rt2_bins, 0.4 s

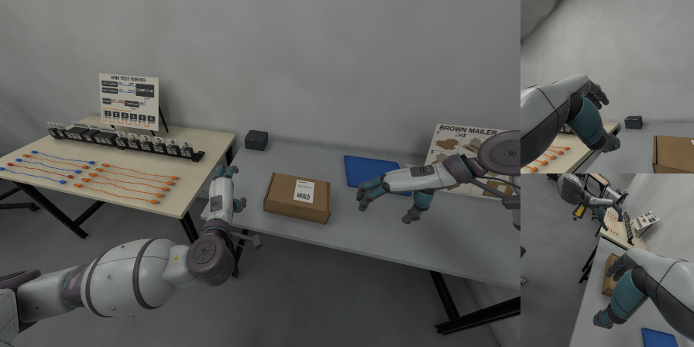R 597 -240 233, 0 3 -100, 19 98 3, 90, tips 21 3 153, 30 113 155, 6 113 155. L 599 191 224, 83 -2 -55, -50 -45 -74, 79, tips 21 -8 153, 30 -108 154, 5 -108 155. Base. Camera 204 20 655, 73 18 -66, 24 -97 0

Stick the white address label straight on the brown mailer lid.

1 128 128 128 128 128 128 62 128 128 128 128 128 128 128 128 128 128 128 128 128 128 128 85 128 128 128 128 128 128 128 128 128 128 128 128
